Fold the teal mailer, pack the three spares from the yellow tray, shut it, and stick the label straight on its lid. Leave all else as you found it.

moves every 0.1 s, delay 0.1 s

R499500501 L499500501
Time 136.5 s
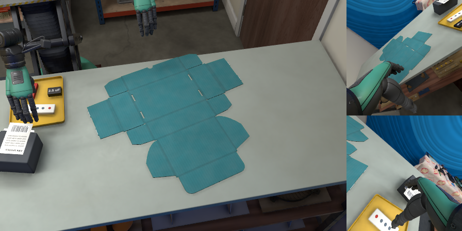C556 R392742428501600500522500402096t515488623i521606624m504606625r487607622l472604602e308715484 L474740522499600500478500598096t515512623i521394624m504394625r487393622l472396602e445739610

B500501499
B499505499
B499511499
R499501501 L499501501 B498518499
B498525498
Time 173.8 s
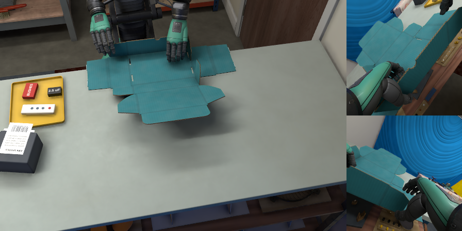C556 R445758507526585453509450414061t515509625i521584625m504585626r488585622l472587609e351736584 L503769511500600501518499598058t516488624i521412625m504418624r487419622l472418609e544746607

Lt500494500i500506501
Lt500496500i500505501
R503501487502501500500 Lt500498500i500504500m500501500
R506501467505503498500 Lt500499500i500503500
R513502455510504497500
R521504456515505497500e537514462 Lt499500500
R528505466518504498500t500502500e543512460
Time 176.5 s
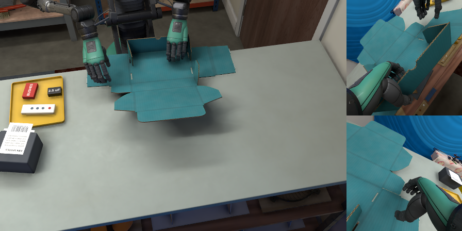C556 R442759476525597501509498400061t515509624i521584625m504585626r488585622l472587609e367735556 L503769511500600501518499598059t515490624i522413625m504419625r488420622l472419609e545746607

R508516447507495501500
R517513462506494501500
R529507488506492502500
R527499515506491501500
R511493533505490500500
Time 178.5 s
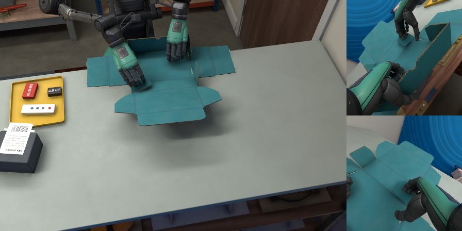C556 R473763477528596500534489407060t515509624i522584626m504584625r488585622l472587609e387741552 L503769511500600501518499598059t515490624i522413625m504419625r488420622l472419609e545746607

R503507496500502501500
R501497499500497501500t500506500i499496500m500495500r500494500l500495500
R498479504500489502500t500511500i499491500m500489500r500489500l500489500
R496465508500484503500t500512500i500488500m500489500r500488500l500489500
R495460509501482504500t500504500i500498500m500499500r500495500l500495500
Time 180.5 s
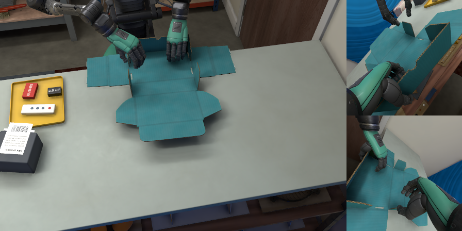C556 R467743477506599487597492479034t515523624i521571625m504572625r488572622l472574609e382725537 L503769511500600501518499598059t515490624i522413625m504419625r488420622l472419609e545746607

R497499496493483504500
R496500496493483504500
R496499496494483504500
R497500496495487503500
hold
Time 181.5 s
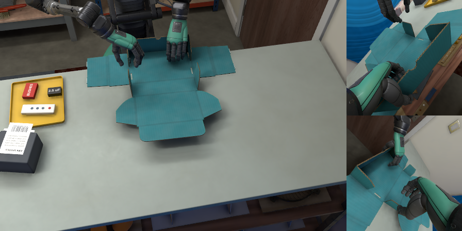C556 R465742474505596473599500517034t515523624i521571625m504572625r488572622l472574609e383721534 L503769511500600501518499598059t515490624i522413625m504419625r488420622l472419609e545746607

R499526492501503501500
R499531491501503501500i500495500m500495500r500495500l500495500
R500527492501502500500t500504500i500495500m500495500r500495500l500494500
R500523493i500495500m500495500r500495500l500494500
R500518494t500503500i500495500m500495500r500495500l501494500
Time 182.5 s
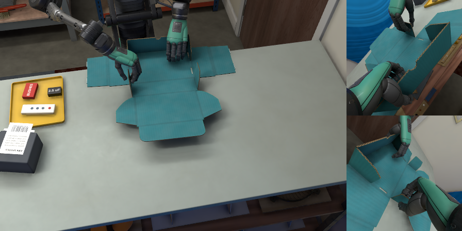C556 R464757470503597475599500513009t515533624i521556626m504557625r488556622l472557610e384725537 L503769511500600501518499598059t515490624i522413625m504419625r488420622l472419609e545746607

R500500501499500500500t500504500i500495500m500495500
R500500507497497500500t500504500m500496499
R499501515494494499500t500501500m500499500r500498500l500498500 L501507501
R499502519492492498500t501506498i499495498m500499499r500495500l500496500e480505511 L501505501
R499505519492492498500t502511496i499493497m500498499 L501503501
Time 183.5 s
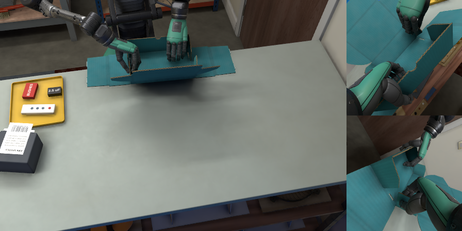C556 R465760482514587453596500529000t515538623i520552626m504550624r488548621l472549610e373730545 L503768511500600502514498599059t515489624i521413625m504418625r488420622l472419609e544746607

R504518508486508496500 L498503502502497500500
R504517504489507497500 L499503501502498500500m500501500
R502515501492505498500
R501515500494504499500
R500514499495504499500 L499500502
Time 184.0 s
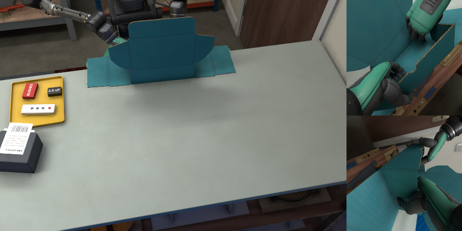C556 R466766485513575435598500519000t516538623i522552626m504550624r488547622l472549610e368735555 L502768512500600502511498599059t515489624i521414625m504416625r488420622l472419609e543747606

R500512498 L498482507
R500511498 L498460510
Ri498490496r500498499 L501447508499500500500t500502500i500502500m500498500r500495500l500494500
L506449504496501501500
L517464498491501503500l500496500
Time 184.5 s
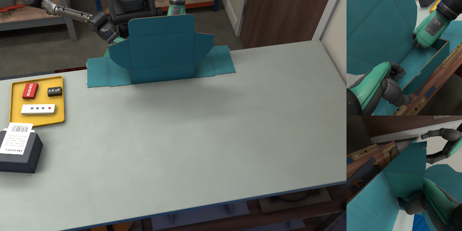C556 R466766485512572431599499517000t515538623i521552626m504550624r487547622l472549610e368737558 L502753516500600501511499599059t515490624i521414625m504417625r487418622l472415610e544745603

L528480494485502504500
L533491492482502505500
L534494491481503505500e508500542
L533496490481503505500
L533496490481502504500
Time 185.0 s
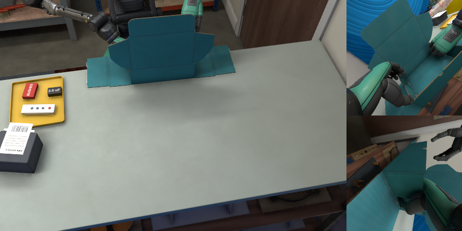C556 R467766485512572431599499517000t514538623i521552626m504550624r487547622l472549610e368737558 L516743511491596474513527595060t515491624i521415625m504416625r487416622l472413610e550744615

L533496489482502504500
L533496488482502505500
L533496485481502505500
L532496481482502505500
L527497473488501503500
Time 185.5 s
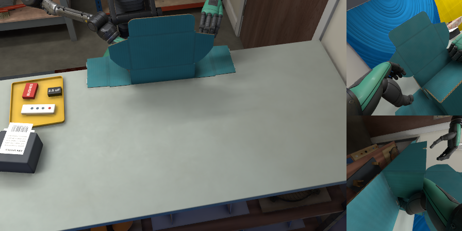C556 R467766485512572431599499517000t514538623i521552626m504550625r487547622l472549610e368737558 L533740504482581445512558581060t515491624i521415625m504416625r487416622l472413610e552742629

L520499467494500501500
L512501466
L508502471
L504501482
L501501496
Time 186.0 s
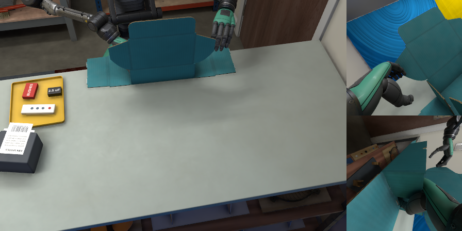C556 R467766485512572431599499517000t514538623i521552626m504550625r487547622l472549610e368737558 L541740490480576438512564576060t515491624i521417625m504416625r487416622l472413610e556739619

L496501520501500501500
L494503541501501502500t500502500i499497500m500498500r500497500l500498500
L501510551503505504500t500508500i499491500m500492500r500492500l501496499e507485553
L510517551505508506500t500513500i500487500m500487500r500487500l500491497e508480549
L516521549506510507500t500513500i500488500m500487500r500488500l500491496e500485542
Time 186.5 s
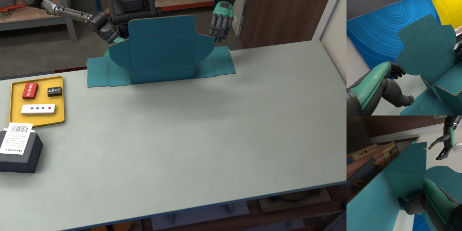C556 R466766485512572431599499517000t514538623i521552626m504550625r487547622l472549610e368737558 L541742506476577441512563577069t515495624i521410625m504411625r487410622l473410609e557737632

R499510498 L517521548505510507500t500508500m500492500
L517522548505510507500l500494497
L517526547505509507500
L515532544505508507500l499496498
L512538540505507506500
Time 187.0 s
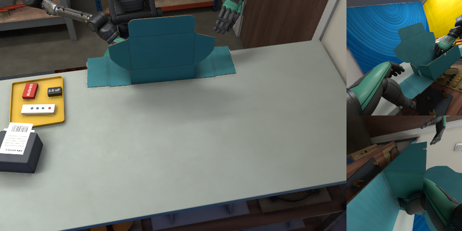C556 R466766485512572431599499517000t514538623i521552626m504550625r487547622l472549610e368737558 L550754531458577452517558580090t515506624i521401625m504401625r487401622l473403606e552734650

L510542537505506505500
L508541534504505505500
L505526522503504503500
L502511508
hold
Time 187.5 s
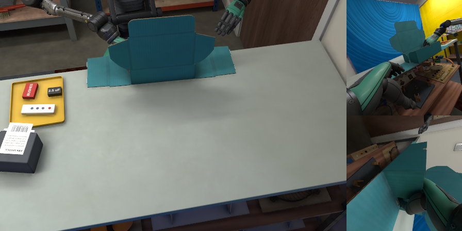C556 R467766485512572431599499517000t514538623i521552626m504550625r487547622l472549610e368737558 L553771548449576461519555581090t515506624i521401625m504401625r487401622l473404606e544736655

hold
hold
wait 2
L499500498
hold
hold
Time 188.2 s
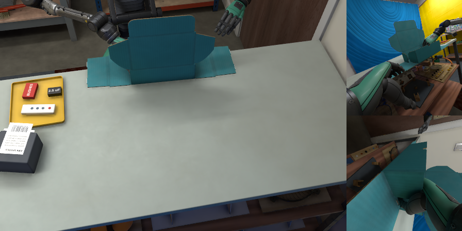C556 R467766485512572431599499517000t514538623i521552626m504550625r487547622l472549610e368737558 L553771547449577461520554582090t515506624i521401625m504401625r487401622l473404606e545736655

hold
L502511495495494499500e488506501
L503523491491488498500
L503530489489485498500
L504529487489485497500
L504527483488485497500
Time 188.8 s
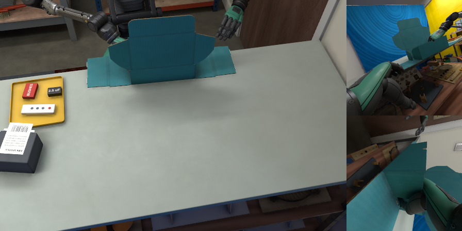C556 R467766485512572431599499517000t514538623i521552626m504550625r487547622l472549610e368737558 L554778544456573447510562578090t515506624i521401625m504401625r487401622l473404606e536741654

L505524478489485496500
L504517470490487496500e477517475
L503507466491491496500e489513475
L503488475494499497500e506505486
L504471488497507498500t500499500r500501500l499498499
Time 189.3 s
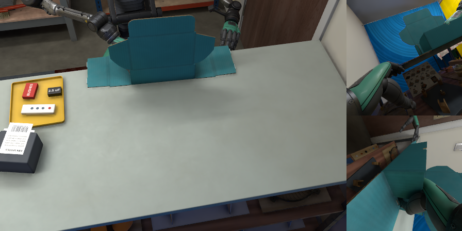C556 R466766485512572431599499517000t514538623i521552626m504550625r487547622l472549610e368737558 L556788531475563426498576565090t515506624i521401625m504401625r487401622l473404606e522751643

L505465492498514499500t500495501i500503501m500501500
L505470490497518499500t500489502i500506501m500502500
L504476487497519499500t500485502i500508501m500503500
L503480488498519499500t500492501i500504500m500502500r500500499l500499499
L501480487498519500500t500493500i500503500m500502500r500502500
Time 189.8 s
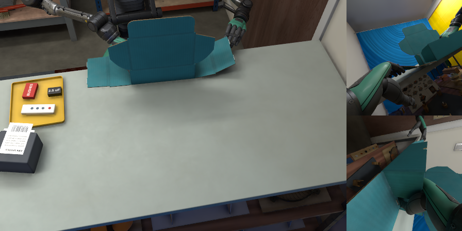C556 R467766485512572431599499517000t514538623i521552626m504550625r487547622l472549610e368737558 L557774526460559430514580559076t515496626i521407626m504404625r488402622l472405607e535749638

L499480487498519500500t500499499i500501500r500504500l499500500
L497480486498519499500t500495499i500503500m500502500l499499500
L495479485498518499500t500499499i500502500m500502500r500504500l499500500
L491477483499518498500t500494500i500505500m500504500
L487476482499518498500t500497499i500504499r500504500l500502501
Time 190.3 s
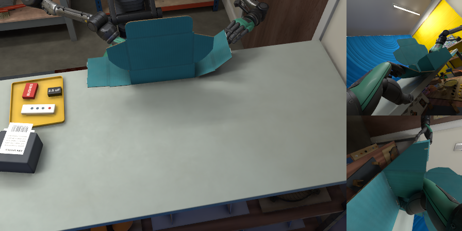C556 R466766485512572431599499517000t514538623i521552626m504550625r487547622l472549610e368737558 L556763520439556444532582547064t515489625i521412626m504408626r488406622l472406608e549745622

L484477481498518497500t500507499i501498499
L480478481498518498500t500507499m500502500l500504501
L475479479498518498500i500498500r500503500
L470480478497517498500t500499500i500502500m500503500l500501500
L466483477497515498500t500497500i500501500m500501500r500505500l500502500e498490466
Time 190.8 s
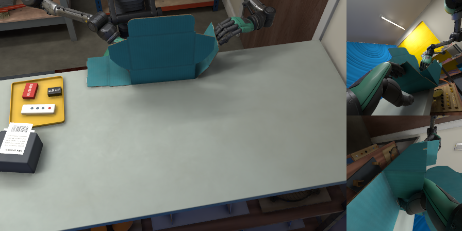C556 R467766485512572432599499517000t514538623i521552626m504550625r487547622l472549610e368738558 L546751512426557464548582531064t515493624i521414626m504413626r488411622l472411609e554739604

L467487478497513498500t500491500i500503500m500502500
L478493486498508499500t501486499i500505499m500503499
L491498494t500501500i500499500m500501500
L499501498500500500500
Rt501513496 Li500494500
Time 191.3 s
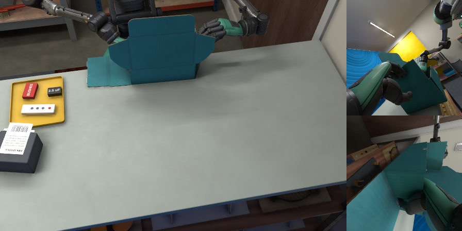C556 R467767485512572432599499517000t514538623i521552626m504550625r487547622l472549610e368737558 L533745504422557476554582517049t516482624i521420625m504416625r488415622l472413609e552735592

Li500495500
L498500498500501499500i500495500
L488500494501504497500
L477501490501507493500
L471504487499506489500
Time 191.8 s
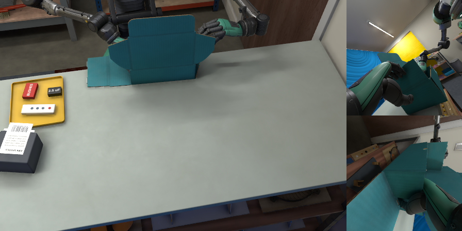C556 R467766485512572432599500517000t514538623i521552626m504550625r487547622l472549610e368737558 L531745504422558477556581516060t515490624i521415625m504415625r488415622l472413609e552735591

L473507487496502487500
L480509487493500485500
L487508488492500484500i499499500
L490507488492500484500i499500500
L491507489492500484500t500497500i500503500m500503500r500503500l500504500
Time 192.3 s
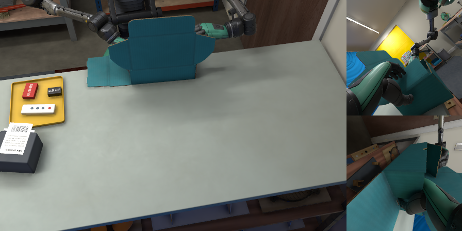C556 R467766485512572432599500517000t514538623i521552626m504550625r487547622l472549610e368737558 L520748498436573476574567506061t515490624i521413625m504415625r488415622l472413609e550734587

L492507490492499484500t500495500i500505500m500505500r500505500l500505500
L493507491492498484500i500505500
L493508492492497484500t500501500i500505500
L494508492491497485500i500505500
L495509492491496485500t499493499m500502499r500503500l500503500e506501510
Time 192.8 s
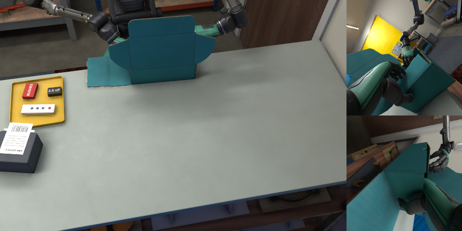C556 R467766485512572432599500517000t514538623i521552626m504550625r487547622l472549610e368737558 L517752494459583463590544500056t516489624i521416625m504420626r488420622l472418609e551734589

L497510493492495485500t500491499
L498512494492494485500r500503500
L499513495492494486500t499491500i500503500m500501500
L500514497495496489500t499491500i500505500m500503500r500502500l500502500
L503514498499497493500t500491500r500502500
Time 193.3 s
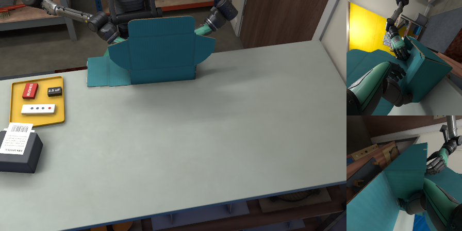C556 R466766485512572432599500516000t513538623i521552626m504550625r487547622l472549610e368737558 L517756491486584447598519503051t516486624i521418625m504422625r488423622l472421609e554735594

L503515499501497495500t501491499i500506500m500503500r500503500l500503500
L503516500501497495500t502491499i500507500m500503500r500503500l500503500
L504515501501497495500t503490499i500507500m500504500r500503500l500504500
L504515501502498495500t503489499i500507500m500504500r500503500
L504511500502498496500t502489498i500507499m500505499r500504500l500504500
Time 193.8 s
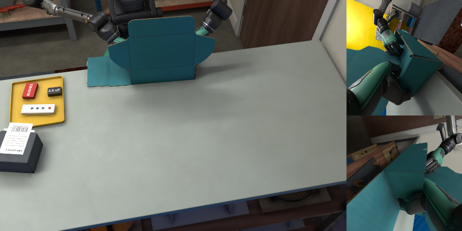C556 R466766485512572432599499516000t513538623i521552626m504550625r487547622l472549610e368737558 L519762491498584446599508508037t515478624i521425625m504427625r488427622l472425609e555736597

L504506500t502489498i500508499m500505500r500504500l500504500
L503504500501499499500t501489498i500508499m500505500r500504500l500504500
L503504500501499499500t502489498i500508499m500505500r500504500l501504500
L503503499501499498500t502489497i500508498m500505499r500504500l501504500
L503503499t503487497i500509498m500506499r500504500l500504500
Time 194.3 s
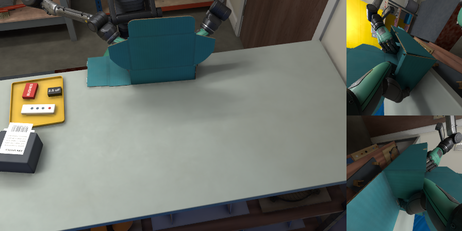C556 R466766485512572432599499517000t513538623i521552626m504550625r487547622l472549610e368737558 L521764491503584447599503510020t515469623i521432625m504434624r488433622l472431609e555735598

L503502500500499499500t503488497i500508498m500505499r500503500l500504500
L502502500500498499500t503488496i500508498m500505499r500503500
Lt503487496i500507498m500505499r500503500l500503500
L500501499t504487496i499507498m501506499r500503500l500503500
Lt504487496r500503500
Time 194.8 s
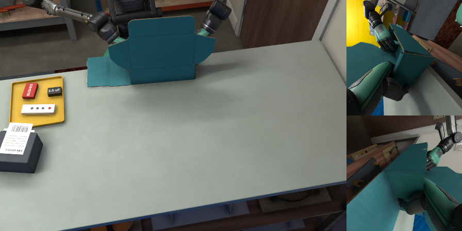C556 R466766485512572432599499517000t513538623i521552626m504550625r487547622l472549610e368737558 L523765491507584447599500513006t515461621i521441623m504440624r488438622l472436609e556735598

Lt504485495i499507498m500506498r500503500l500503500
L499502499t504483493i500509497m500508497r500503500
L499505499497500500500t504482493r500504498l500502500
L499509498493500499500t505481492i500510497m501508497r500505498l500502500
L499512498491500499500t505479491i500510497m500508497
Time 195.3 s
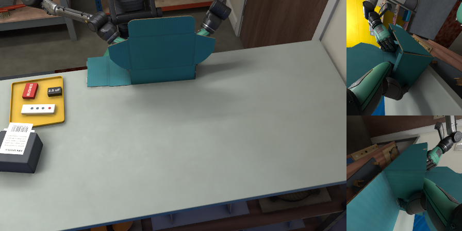C556 R466766485512572432599499517000t513538623i521552626m504550625r487547622l472549610e368737558 L523765491507583444599500512004t515461622i521442623m504442624r488441622l472440609e556735599

L500515497491500499500t506478490m500509497
L500518497491500499500t504476489i499511496m500507497
L500520496492500499500t503481492i499508497m501505498r501503499
L501520496t501493498i500502499m500502499r500501500
L501520496497501499500t500500499i501499500m500499500r500499500l500499500
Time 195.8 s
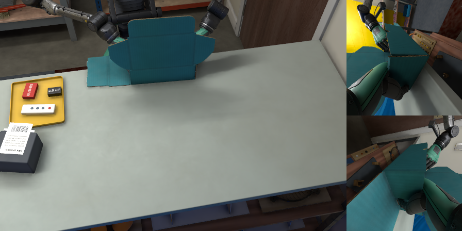C556 R466766485512572432599500517000t513538623i521552626m504550625r487547622l472549610e368737557 L523766491508573433599501513004t515462622i520443623m504442624r488442621l472441609e555738605

R501502496 L501502496500500500500t500499500i501500500m499500500r499500500l499500500
L501502497l499500500
R501503497500500500500 Li500501500m500501500r500501500l500501500
R500503499 Lt501496499l501500500
L501502500
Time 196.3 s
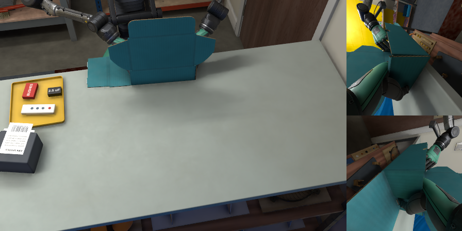C556 R466766484512572432599500517000t514538623i521552626m504550625r487547622l472549610e368737557 L523766490509575434599500514008t515465623i521442623m503441624r487441622l471442609e556738604

Lt500494498
L501504500t500496498i499499500m501499499r500498500l500498500
L501506500498501500500r500497500
L501509500497501500500
L501512500496501500500r500499500
L502515500t500495498m499500500
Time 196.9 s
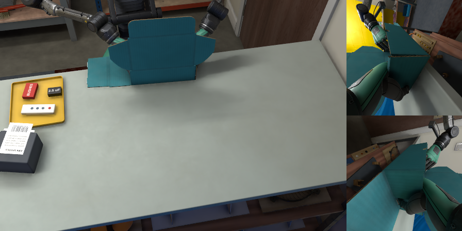C556 R466766484512572432599500517000t514538623i521552626m504550625r487547622l472549610e368737557 L522766490509574433599501513009t515465623i520441624m505440624r487439622l472440609e555738605

L502518500496502499500
L502521501t500494498i501500500
L502525501
R502501498 L502502498500500500500m500499501l500499500
Lt501494498
